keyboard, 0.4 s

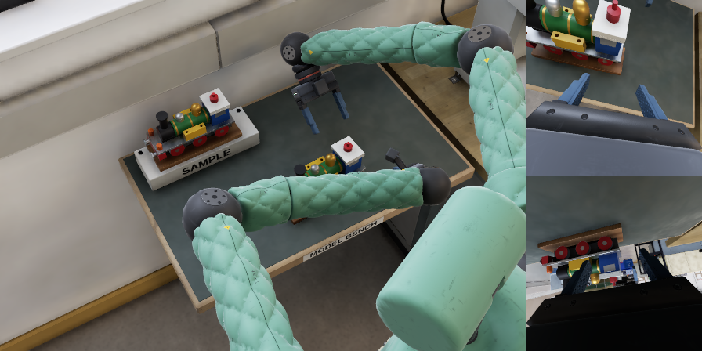R 118 1442 1211, 40 65 -65, 85 1 53, 85. L 237 1441 1020, -38 71 60, 85 0 53, 83. Base. Camera 1552, -3 81 59, 100 4 0

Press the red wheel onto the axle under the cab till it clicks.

R> r8 w7 L> d5 r9 s2 z2
